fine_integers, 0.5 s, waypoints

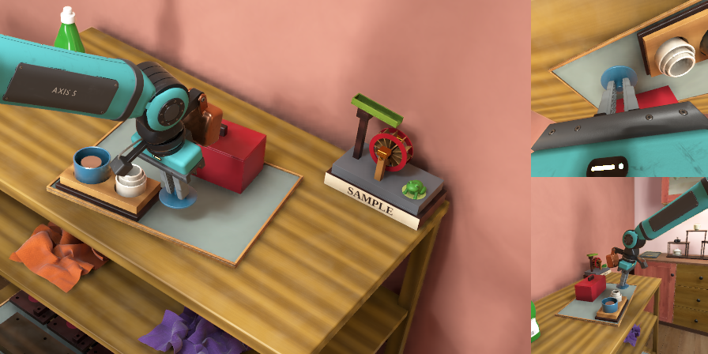R 713 -134 78, 28 -1 -96, 3 100 0, 13. Camera -206 -829 1032, 68 39 -62, 56 -83 9
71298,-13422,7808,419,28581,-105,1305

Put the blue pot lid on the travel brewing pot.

69924,-2549,11698,-315,28596,79,870
